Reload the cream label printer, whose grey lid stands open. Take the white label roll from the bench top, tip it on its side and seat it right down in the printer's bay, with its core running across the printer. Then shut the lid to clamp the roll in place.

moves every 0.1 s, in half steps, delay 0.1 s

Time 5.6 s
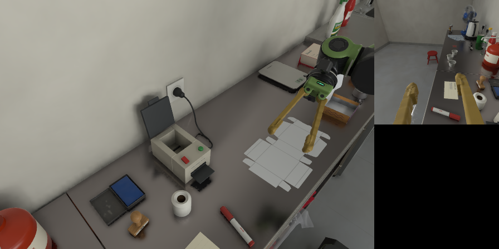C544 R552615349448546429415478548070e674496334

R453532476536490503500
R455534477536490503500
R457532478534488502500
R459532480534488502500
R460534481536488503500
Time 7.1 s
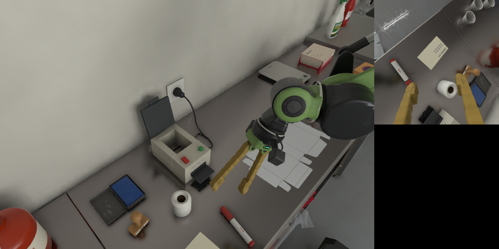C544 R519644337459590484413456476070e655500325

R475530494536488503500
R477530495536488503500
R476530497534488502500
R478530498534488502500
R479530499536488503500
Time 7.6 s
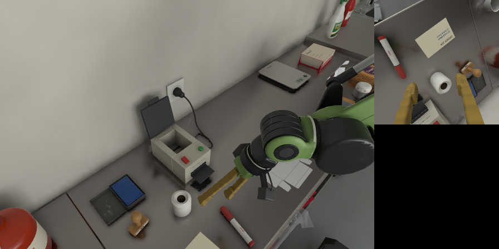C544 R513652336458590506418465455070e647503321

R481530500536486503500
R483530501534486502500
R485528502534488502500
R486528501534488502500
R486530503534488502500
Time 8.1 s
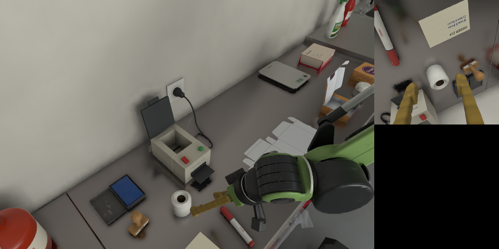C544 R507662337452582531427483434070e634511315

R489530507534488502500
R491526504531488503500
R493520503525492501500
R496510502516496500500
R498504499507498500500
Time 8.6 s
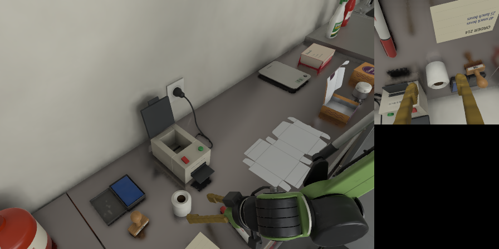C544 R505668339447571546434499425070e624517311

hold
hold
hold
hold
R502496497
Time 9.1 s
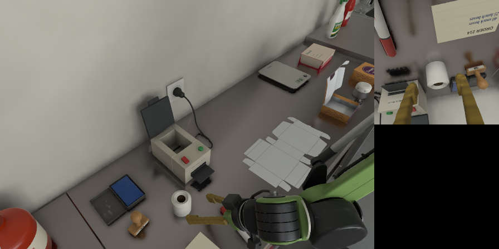C544 R504668339447571547434500425070e623518311

hold
R502496497
hold
hold
R494518506
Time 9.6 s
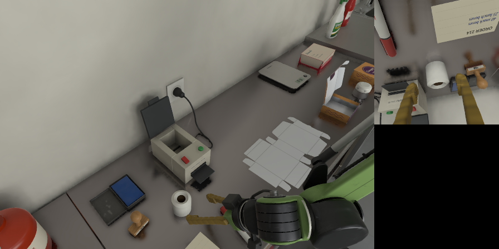C544 R504668338447571547434500425070e623518311

R483538516
R475550522
R473550526
R474546527
R474540527
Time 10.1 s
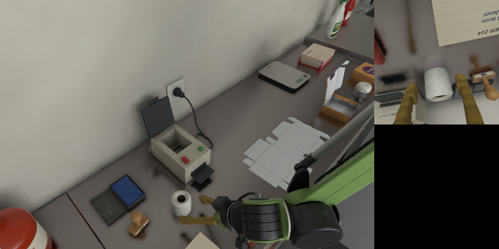C544 R498680344447570547434500425070e614526313

R480528518
R486516512
R493506508
hold
hold
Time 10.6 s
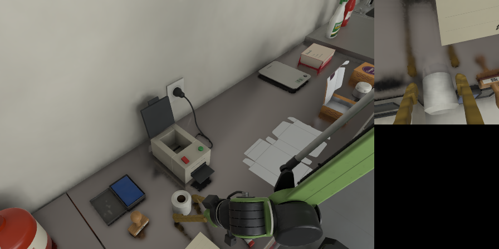C544 R494686349447571547434500425070e607533315

R500498496
hold
hold
R501498498500500500460
R501498498500500500460
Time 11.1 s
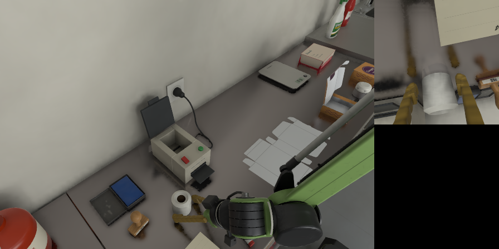C544 R494686348447571547434500425070e607533315

R501498498500500500460
R501498498500500500460
R501498498500500500460
R501498498500500500490
R501498498500500500490
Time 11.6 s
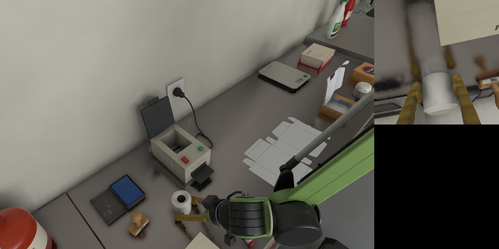C544 R494686348447571547434500425055e607533315

R501498498500500500490
R501492498
R503480499499500502500
R504468498495502504500
R502462497487506506500
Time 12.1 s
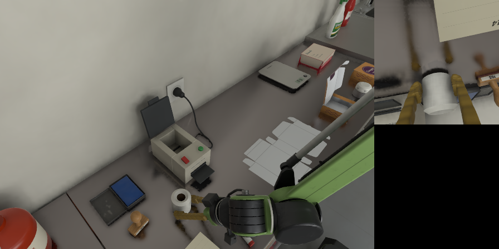C544 R494682348447571546434498425054e610530316

R500456500479510511500
R501450503474512512500
R501448505471514513500
R499450506468514514500
R497454510467514513500
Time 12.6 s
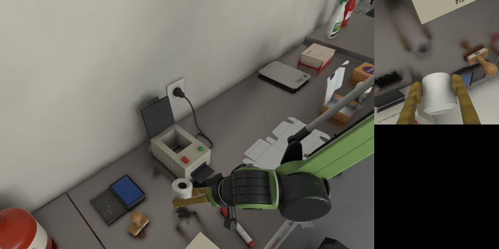C544 R494671349445576535427476436054e619522319

R499456513467516513500
R498460515468516511500
R499462518468516511500
R496464521467516508500
R495468523465518507500
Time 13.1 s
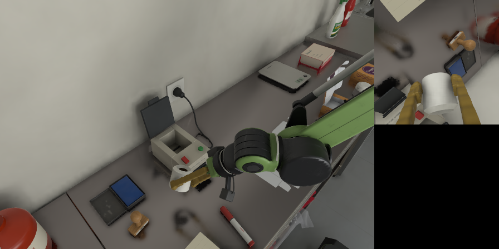C544 R493660354442579519422452460054e629514325

R496472526466518505500
R498474527467516504500
R497476528467516504500
R495478532467518504500
R494480534467518501500
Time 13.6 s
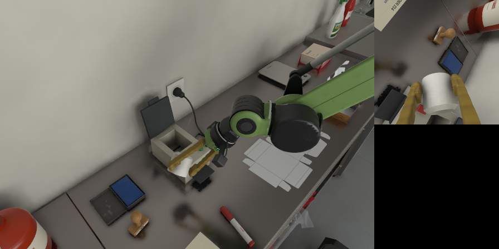C544 R491654362441581502420441491054e633512332

R495484535465518500500
R494488536466516498500
R494488536467516496500
R495490539467518496500
R494492541467518496500
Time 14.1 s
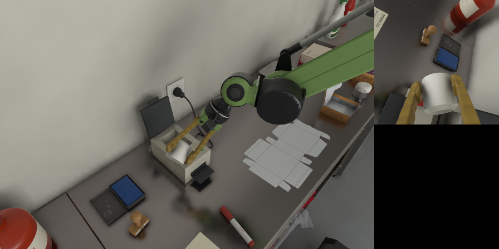C544 R489650373442580484419447527054e632515342

R494494541466516494500
R493496542467516492500
R495496544467516492500
R495498544467516492500
R494500545467516489500
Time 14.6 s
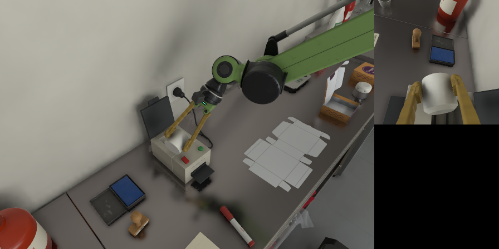C544 R486650386444577468422466553054e628521353

R494502545468516487500
R494502545470516489500
R494502541472514488500
R494502536475512487500
R496502530480510490500
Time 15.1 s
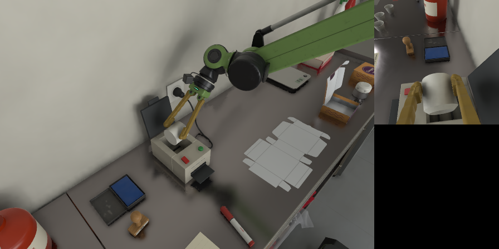C544 R484651398449572454429494570054e622531364

R500502519487506494500
R501498505
hold
hold
hold
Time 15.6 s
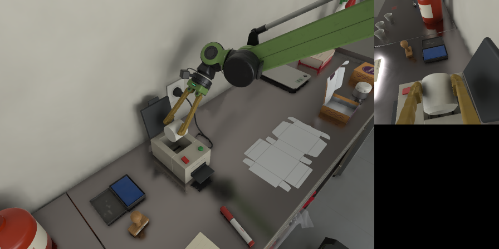C544 R484652400449571451430500572054e621533367

R498516499
R497538498
R498550499
R501552498500500500500
R501550498
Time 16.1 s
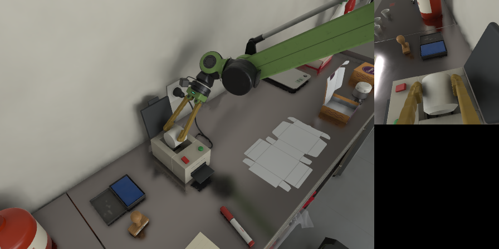C544 R483661400449571451430500572054e618537368

R501544498
R503526499
hold
R501496498
hold
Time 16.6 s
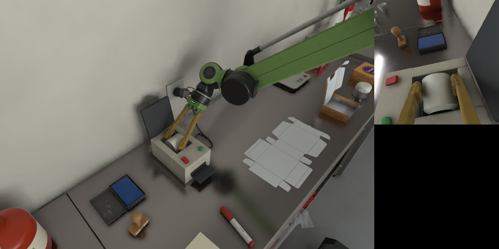C544 R483669400449571451430500572054e615542370

hold
hold
R501510498
R501522498
R500522500
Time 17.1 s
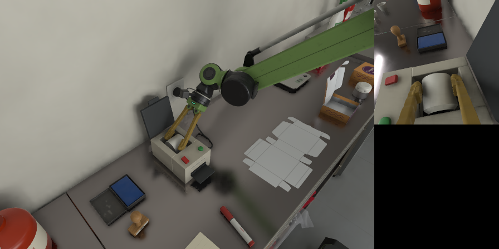C544 R483671400449571451430500572054e615543370

R503516499
R501512498
R500510500
hold
hold
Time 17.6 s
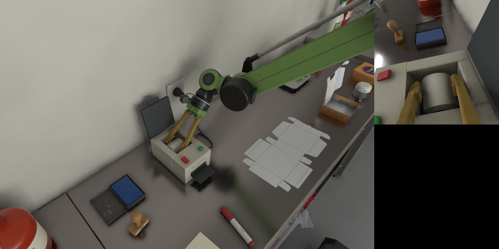C544 R483675400449571451430500572054e613546372

hold
hold
hold
hold
hold
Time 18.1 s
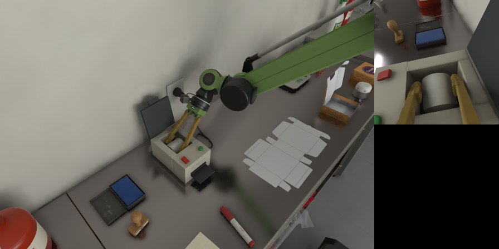C544 R483675400449571451430500572054e613546372

R501498498500500500510
R501498498500500500503
hold
R501486498
R501472498
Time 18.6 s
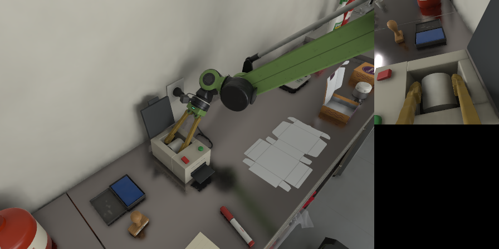C544 R483675400449571451430500572057e613546372

R501456498
R501446498
R501446498507496504500
R501454498518492509500
R501458498524488510500
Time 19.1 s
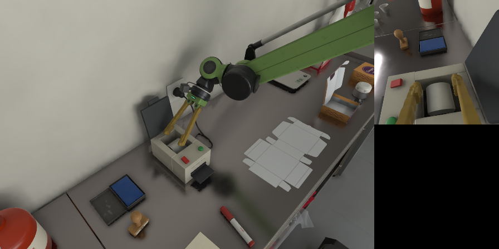C544 R483663400449572453429496570057e617539369

R501456498529486510500
R501458503532484510500
R500460504532484510500
R497462505533484508500
R497464505533484508500
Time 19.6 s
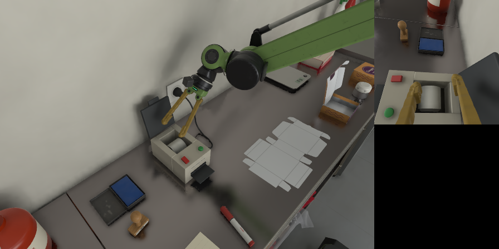C544 R483652401448578466421471554057e623529362

R495464504531484507500
R495466509532482505500
R495468509533482504500
R492470509531482503500
R492472509531482503500
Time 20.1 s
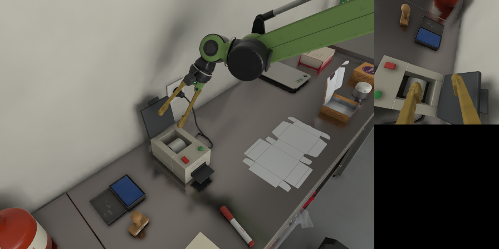C544 R481643404448584483415453525057e628522355

R490474513531482503500
R490476513532482501500
R490478513532482501500
R488480512532480498500
R489480514531480495500
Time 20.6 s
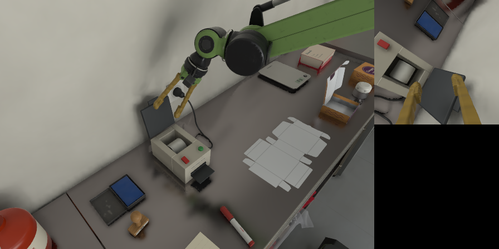C544 R478637408450586499414450494057e628520351

R487484518531482495500
R485486517531482495500
R486488515531480495500
R488490516530480493500
R487490518530482493500
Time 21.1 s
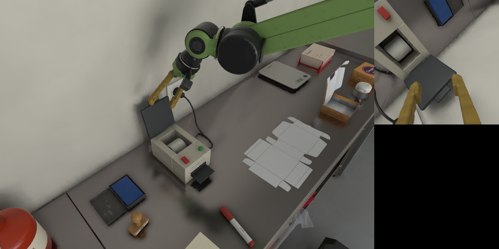C544 R474634413453587515415461464057e626521348

R484492518530482493500
R484496518530482490500
R484500518531482488500
R484502518529480487500
R486502519529482487500
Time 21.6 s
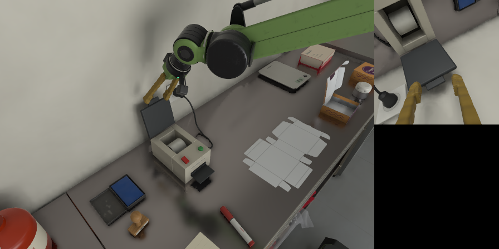C544 R469634419457585531422482441057e621524347

R487504518525484490500
R487506513521486489500
R487512513514490492500
R485522517509496496500
R485526517
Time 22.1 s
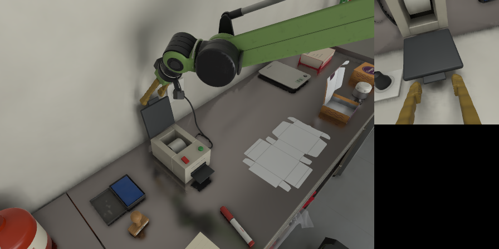C544 R465637423460582540428499431057e617528348

R488524512
R494514506
R499502502
hold
hold
R510496487
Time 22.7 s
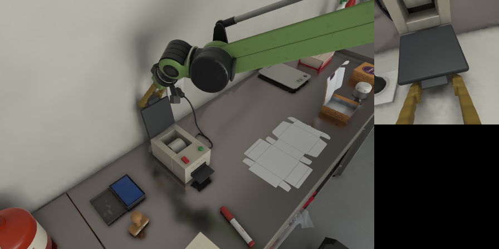C544 R463642426460582541428500431057e613533349

R522494476501498498500
R533492464
R540494457500500500500
R547502449
R549512446
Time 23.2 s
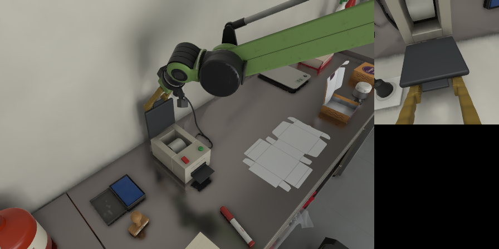C544 R469641419460582541428500430057e618527346

R549522446
R548530447
R546536451
R541542455
R536548461
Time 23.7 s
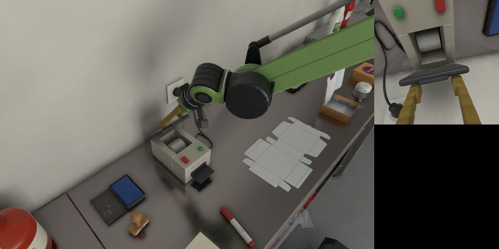C544 R484649404460582541428500430057e625520339

R529550468
R521546477
R514536485
R509524489
R505516491
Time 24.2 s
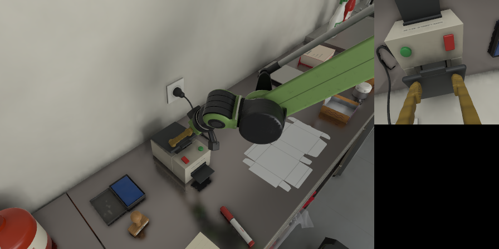C544 R490661398460582541428500430057e622521338

R503512495
R501508498
R501506498
hold
hold
R506478494500500500539
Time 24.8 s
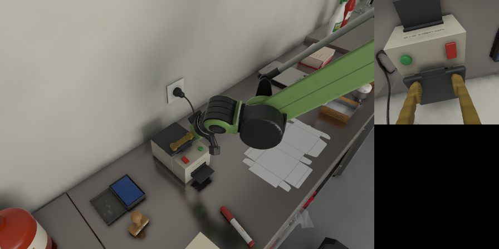C544 R490663397460582541428500430057e621522338

R512448488
R524424475
R535416462
R542420453
R547430449
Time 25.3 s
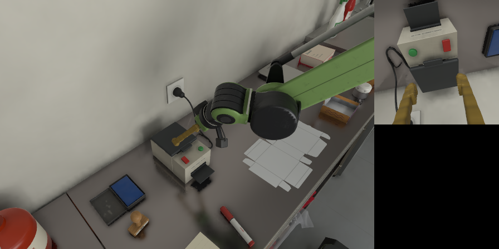C544 R495649392460582541428500430077e631514334

R541448455
R529466468
R515482483
hold
hold
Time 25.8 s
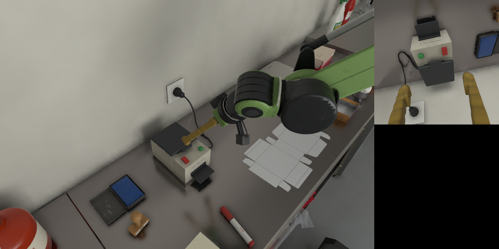C544 R504637383460582541428500430096e645505328

hold
hold
hold
hold
hold
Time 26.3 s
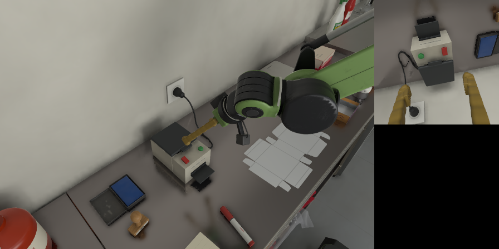C544 R504637383460582541428500430096e645505328

hold
hold
hold
hold
hold
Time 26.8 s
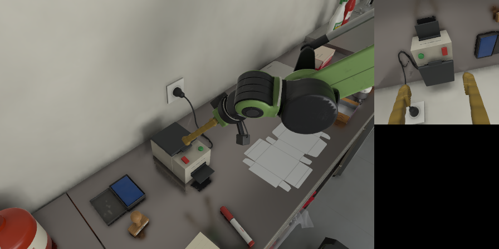C544 R504637383460582541428500430096e645505328

done
